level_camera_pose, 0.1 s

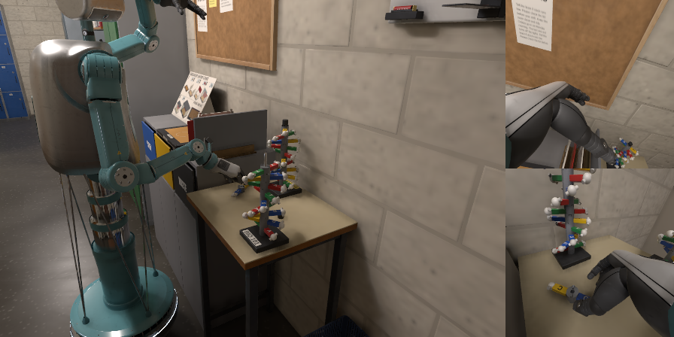R -58 535 1158, 25 82 51, 90 0 -45, 32, tips 15 14 125, 15 79 126, 6 43 74. L -237 -72 1418, 65 55 -53, -61 -4 -79, 96, tips 15 12 123, 21 -106 124, 4 -106 125. Base. Camera 595, 0 38 92, 100 0 0
R485634539525582551590500455032t500500500i500500500m500500500 L441482605565555447439496421096t500500500i500500500m500500500 B500500500

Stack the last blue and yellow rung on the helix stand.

R485634539526582551589500455033 L441482604
